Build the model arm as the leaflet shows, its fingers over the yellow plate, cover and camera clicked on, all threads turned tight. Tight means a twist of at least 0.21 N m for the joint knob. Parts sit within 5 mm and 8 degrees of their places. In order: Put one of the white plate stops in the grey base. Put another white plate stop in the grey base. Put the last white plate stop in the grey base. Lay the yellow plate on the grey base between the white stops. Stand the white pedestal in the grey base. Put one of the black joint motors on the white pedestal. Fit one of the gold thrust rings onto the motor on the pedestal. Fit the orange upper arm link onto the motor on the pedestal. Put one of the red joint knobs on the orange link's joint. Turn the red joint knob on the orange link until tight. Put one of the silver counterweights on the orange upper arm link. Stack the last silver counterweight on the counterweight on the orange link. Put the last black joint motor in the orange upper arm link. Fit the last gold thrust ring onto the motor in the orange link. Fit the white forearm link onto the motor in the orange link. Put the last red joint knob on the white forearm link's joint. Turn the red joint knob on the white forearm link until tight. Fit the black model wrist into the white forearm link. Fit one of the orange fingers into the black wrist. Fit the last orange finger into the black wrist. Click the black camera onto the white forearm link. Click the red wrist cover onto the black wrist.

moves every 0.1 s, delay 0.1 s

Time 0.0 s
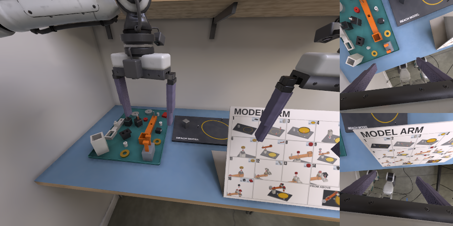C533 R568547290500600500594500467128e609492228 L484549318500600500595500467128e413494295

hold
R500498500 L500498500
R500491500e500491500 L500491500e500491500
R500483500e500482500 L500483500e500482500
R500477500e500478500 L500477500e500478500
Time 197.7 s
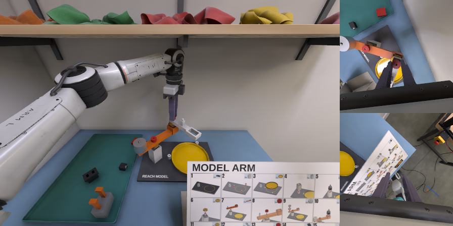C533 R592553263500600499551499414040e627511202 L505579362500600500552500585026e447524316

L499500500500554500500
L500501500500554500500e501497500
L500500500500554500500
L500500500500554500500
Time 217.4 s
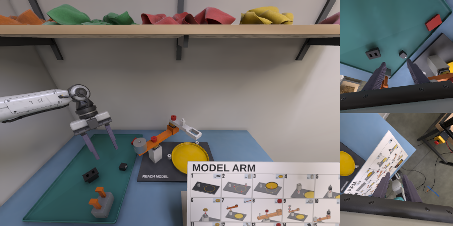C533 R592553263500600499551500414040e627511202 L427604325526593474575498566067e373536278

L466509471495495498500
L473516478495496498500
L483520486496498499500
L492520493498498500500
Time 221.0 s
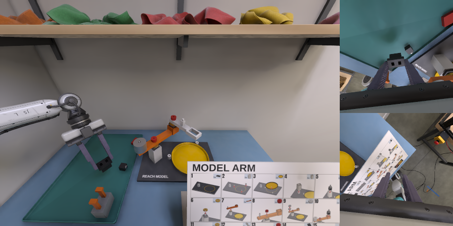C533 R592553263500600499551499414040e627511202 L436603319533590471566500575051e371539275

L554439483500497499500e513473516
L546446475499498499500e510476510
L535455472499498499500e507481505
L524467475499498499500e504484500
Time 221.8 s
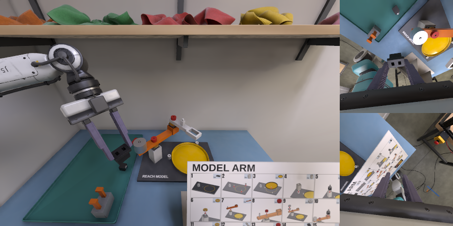C533 R592554263500600499551499414040e627511202 L463570304534590473562500579051e378522282

hold
hold
L510498504500494500500
L523495510500487500500
L537493516500480500500
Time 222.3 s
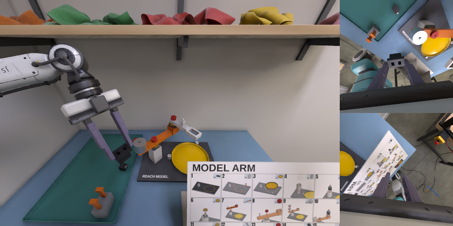C533 R592553263500600499551499414040e627511202 L465570305535590474559500581051e379521282

L548493521500473499500
L553496521501470499500e526471514
L554499519501470499500
L554503516501470499500
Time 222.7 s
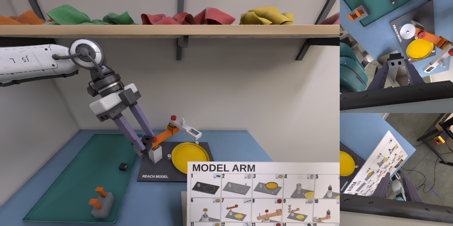C533 R592554263500600499551499414040e627511202 L488567314542590491520501598051e392507290

L553507515501470499500
L550507516501471499500e549465508
L547504520501472498500e553465503
L540498527501473499500
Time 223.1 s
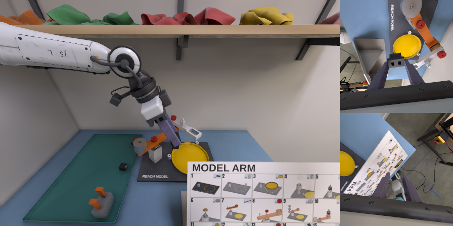C533 R592554263500600499551499414040e627511202 L510570321542590511475500597051e414492295

L532492533500474499500
L525489537501475499500
L519492536501477499500e533496504
L511502524501486499500e520504507
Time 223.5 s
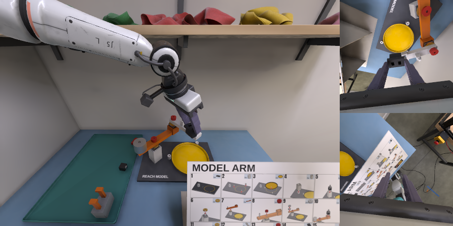C533 R592554263500600499551499414040e627511202 L523567333536590524444500583051e430486295

L504511511501495500500
L500509504
hold
hold
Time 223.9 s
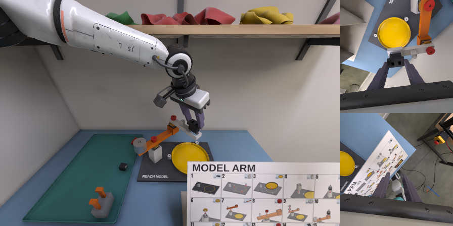C533 R592554263500600499551499414040e627511202 L526570339533590529434500575051e436488297

L500500500
L500500500500499500500
L502502502500498500500
L503503503500498500500
hold
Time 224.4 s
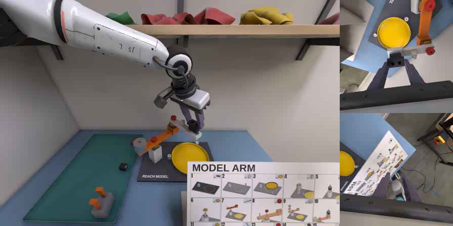C533 R592554263500600500551499414040e627511202 L526570340532590530432500574051e436488297

hold
L500502500
L500504500
L500506500
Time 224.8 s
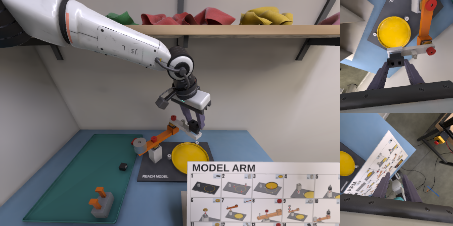C533 R592554263500600499551499414040e627511202 L527571340532590530432500573051e437488297

L500506500e499505505
L500504500e498505505
hold
hold
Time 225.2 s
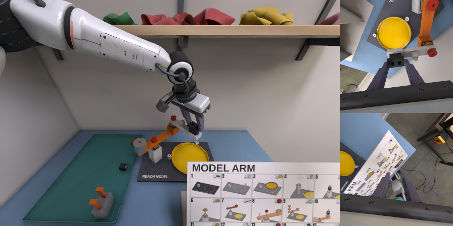C533 R592554263500600500551499414040e627511202 L527574340532590530432500573051e437490298

L501508500500500501500
L501515500500500502500
L501517501500500502500e507508506
L501514501500500502500e503511509
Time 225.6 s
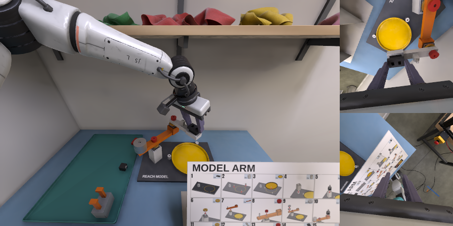C533 R592554263500600499551499414040e627511202 L527577340531590530432499573051e439490299

L500508500e501508506
L500503500e500502502
Le501501501
hold
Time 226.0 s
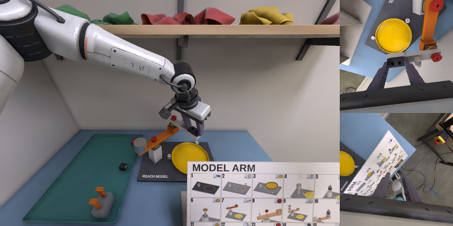C533 R592554263500600500551499414040e627511202 L528580340529591530432498573051e440493302

L499502500500500501510
L499502500500500501509
hold
L499502500500500500500
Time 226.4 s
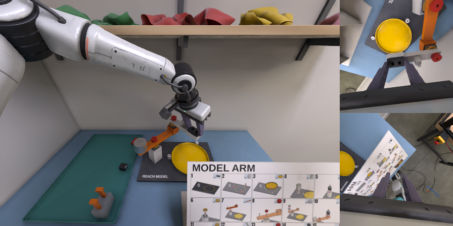C533 R592554263500600500551499414040e627511202 L528580340529591530432497573051e440493302

hold
hold
L500498500
L500490500
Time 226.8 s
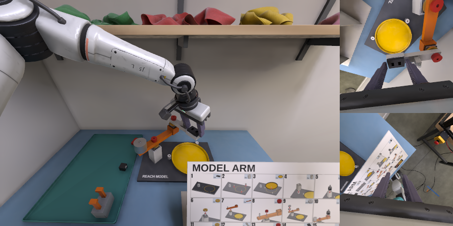C533 R592554263500600499551499414040e627511202 L527581340529591530432497573060e440493302

L499483499
L491485495498498502500
L481492489495495504476
L468501481492492507500
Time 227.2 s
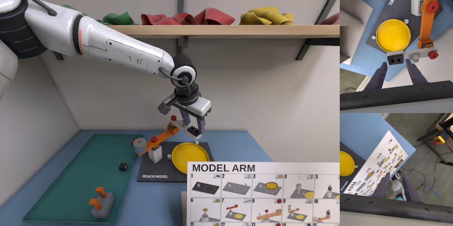C533 R592554263500600499551499414040e627511202 L526575339527592529431497572060e438492300

L457508475489490510500
L453511472487488511500
L452512470486488510500
L452512470486488509500e476509502
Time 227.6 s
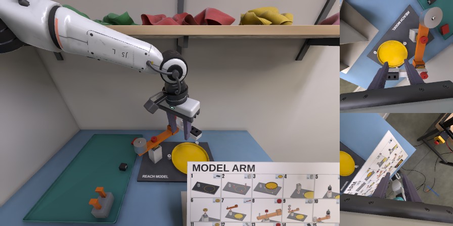C533 R592554263500600499551499414040e627511202 L509578329512598518421498562039e431490298

L453511470486488509500e475513504
L453511470485488509500e473518505
L454511470484488508500e471520504
L454511469484488507500e467524503
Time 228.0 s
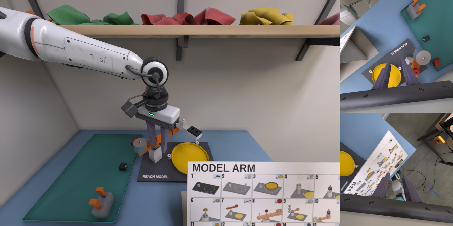C533 R592554263500600499551500414040e627511202 L485583315496600495410499545036e416497299

L455510469484488507500e464530502
L455510469484488506500e463531498
L456510469483488505500e461533493
L456509469483488504500e461534488
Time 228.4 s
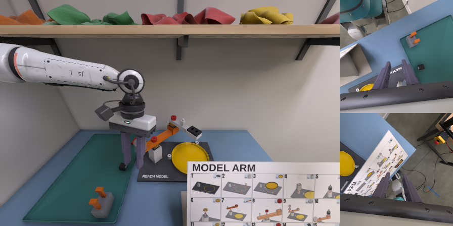C533 R592554263500600500551500414040e627511202 L465587301491595470404500527036e398511298

L456510470483488504500
L459512471484488503500e463534478
L462514473485489502500e467536476
L472516481488492501500
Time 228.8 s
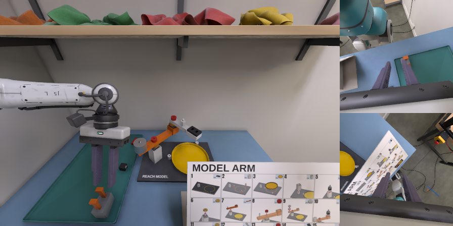C533 R592554263500600500551500414040e627511202 L446592288496584446400501509036e382527288

L485516489493495501500
L494509495497498501500
hold
hold
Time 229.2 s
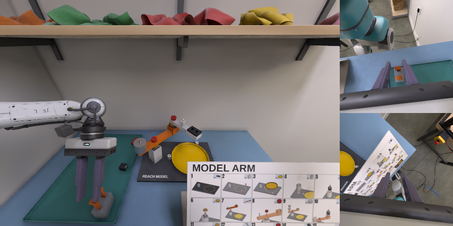C533 R592554263500600499551499414040e627511202 L440597284499579439400501502036e379531285

hold
L499508502
L499516502500500501500e502507504
L499518502
L500515501
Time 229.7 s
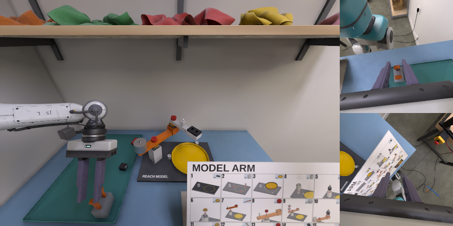C533 R592554263500600500551499414040e627511202 L440601284498579438400500502036e379532286

L500509500
hold
hold
L500500500500500500464
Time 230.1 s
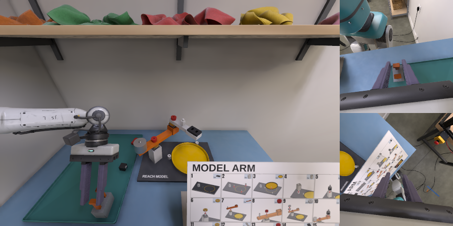C533 R592554263500600499551499414040e627511202 L440605284498579438400499502036e380533287

hold
hold
hold
hold
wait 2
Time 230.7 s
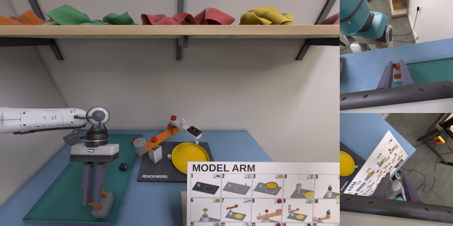C533 R592554263500600499551499414040e627511202 L440605284498579438400499502021e380533287

hold
L500488500
L500474500
L500465500500501500500
L500462500500502500500
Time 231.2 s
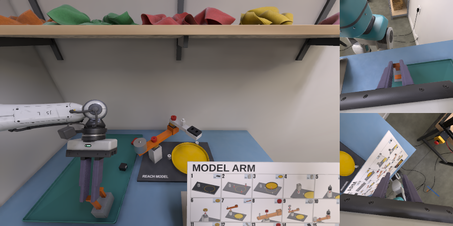C533 R592554263500600499551499414040e627511202 L440597284498579439400500502021e379532286

L501469501499505500500
L503479501499511500500
L507487503499523500500
L509492506499533500500e537475533
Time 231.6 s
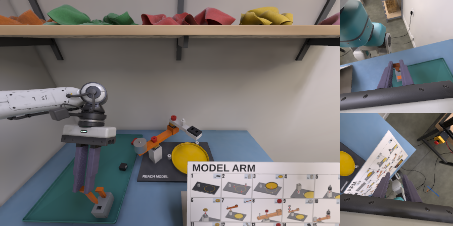C533 R592554263500600499551499414040e627511202 L441585285486579440403500523021e384526291

L511495508499536500500
L511495508500537500500
L511495508500537499500e544477521
L512495510500537499500e545468513
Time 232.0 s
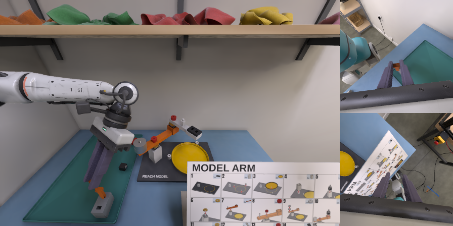C533 R592554263500600499551499414040e627511202 L446583288458578454426500567021e399519302

L513494511500537500500e545467507
L515494511500537500500e543470503
L517493513500537500500e541470497
L521492515499537500500e539471493
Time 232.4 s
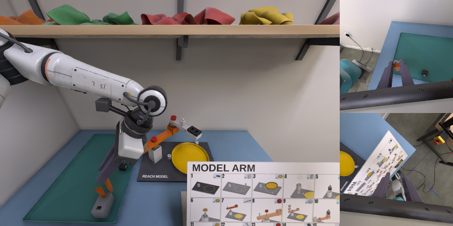C533 R592554263500600499551499414040e627511202 L453579294438578489482500598021e424501305

L526489519499537500500e535474490
L531487522499537499500e531474486
L537484525500535499500e528478485
L543482527500532500500e526481484
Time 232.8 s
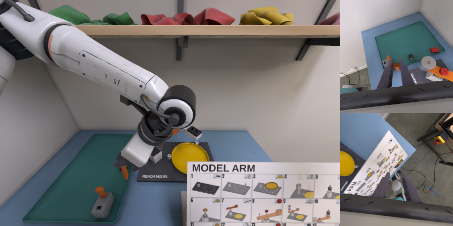C533 R592554263500600499551499414040e627511202 L467574304442578523538501593021e439490299

L545480529500526500500e524485485
L545479529500520500500e521492491
L543479529500514500500e521498497
L542479529500509500500e524500497
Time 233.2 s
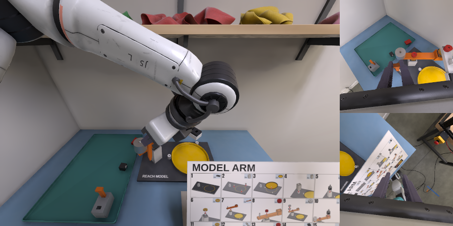C533 R592553263500600499551499414040e627511202 L485565315451578539564502577021e447486295

L542479529501506499500e529496490
L542479529501505499500e531498490
L542479529501504500500e532505494
L541482530501504500500e534512497
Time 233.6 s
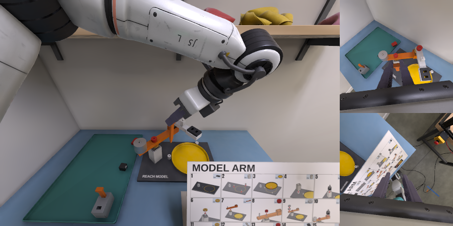C533 R592554263500600500551499414040e627511202 L504556327454578543570502571021e459486292

L539488529501504500500e534515497
L536494527501503499500
L528501522501502499500
L518507517
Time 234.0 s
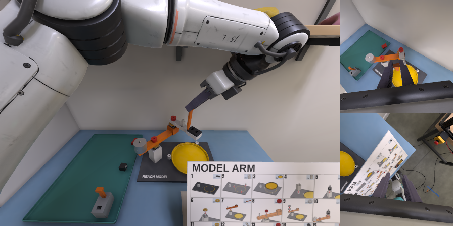C533 R592554263500600499551499414040e627511202 L522552340457578545574502568021e478495291

L509507510
hold
hold
hold
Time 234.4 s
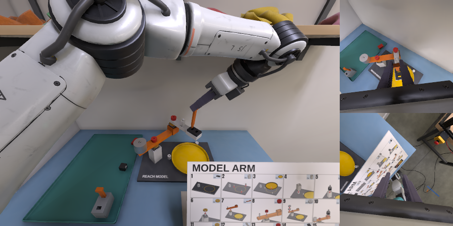C533 R592554263500600499551499414040e627511202 L524553343457578546574501567021e481497291

L501500499
L502501498500500499500
L501503499
L500504500
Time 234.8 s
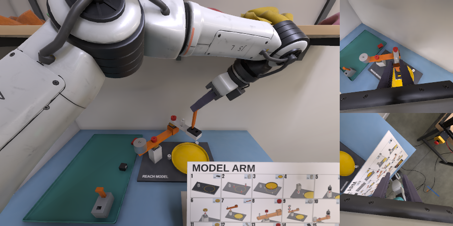C533 R592554263500600499551499414040e627511202 L525554342458578546574500567021e481497291

L500505500
L500505500
L500506500
L500506500
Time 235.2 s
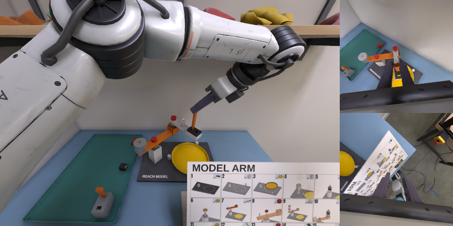C533 R592554263500600499551499414040e627511202 L525556342458578546574500567021e481498291

hold
hold
hold
L500507500
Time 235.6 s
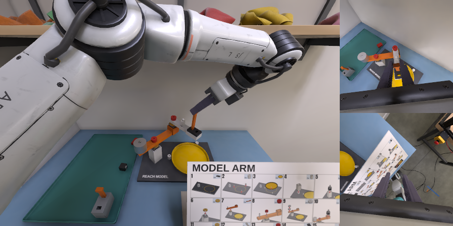C533 R592554263500600499551499414040e627511202 L525557342458578546574500567021e481498292

L500514500
L500518500
L500520499
L499521499
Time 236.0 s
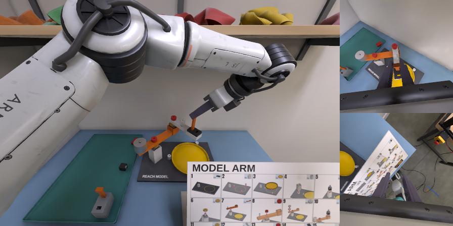C533 R592554263500600499551499414040e627511202 L524563342458578546574500567021e481500293

L500521500
L500520500
L500520500
L500517500
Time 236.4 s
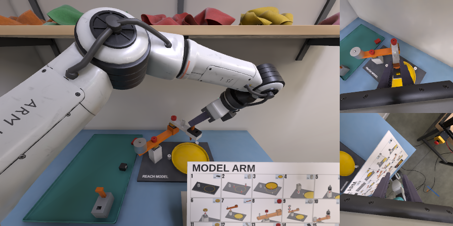C533 R592554263500600499551499414040e627511202 L524574342458578546574500567021e481504296

L500514500
L500508499
hold
hold
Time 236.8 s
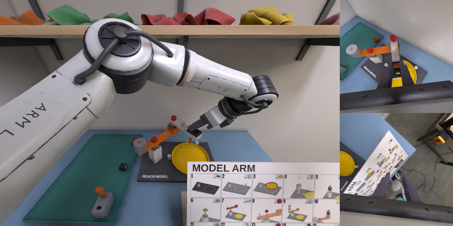C533 R592554263500600499551499414040e627511202 L524578342458578546574500567021e481506296

hold
L500500500
L500500500500500500510
L500500500500500500509
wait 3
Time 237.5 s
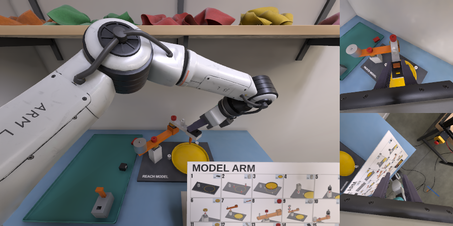C533 R592554263500600499551499414040e627511202 L524578342458578546574500567030e481506296

hold
L500494500
L500485500
L494482497500496500500
L484487492500489500500
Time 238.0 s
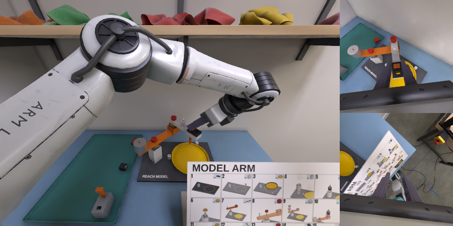C533 R592554263500600499551499414040e627511202 L524574342458578546574500567030e481504296

L470496485500481500506e493493501
L457503477500471500500
L450507473500465500500
L449509472500464500500
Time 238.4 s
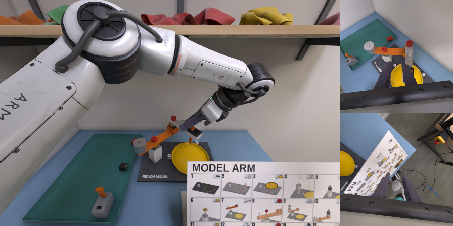C533 R592554263500600499551499414040e627511202 L511572336447578532552500586031e476501297

L450509471500463501500
L451509470499463501500e466496511
L452509470499463500500e460494509
L453509471500463500500e454495508
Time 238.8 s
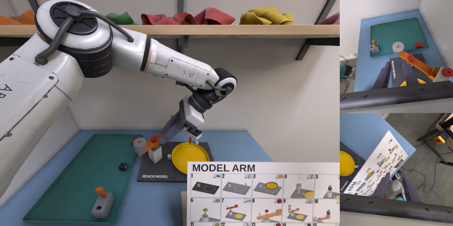C533 R592554263500600500551500414040e627511202 L489576323438578499499500600036e463499302

L453509471500463500500e449496506
L454509471499463500500e444496502
L455509471499463500500e435505501
L457509472500464500500e422519499
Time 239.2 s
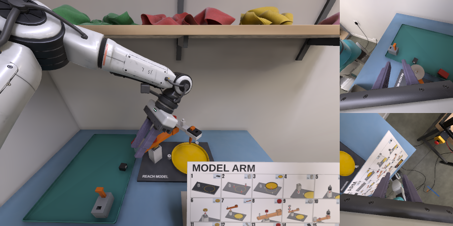C533 R592554263500600500551500414040e627511202 L466580309450578463440500580036e433498305

L457511474500464500500e417529492
L458513476500464500500e417536482
L464517478500467500500e424544476
L472523482499470500500e438549474
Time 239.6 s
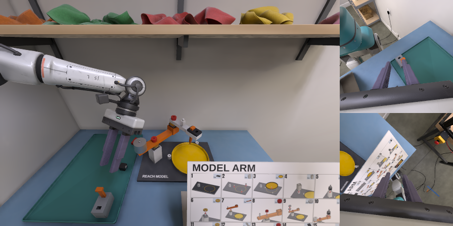C533 R592553263500600499551500414040e627511202 L449584299474579444409500542036e404508300

L481526488499475501500e455545476
L490525494500483501500e475531484
L497518498500490501500e487518491
L499508499e496507497
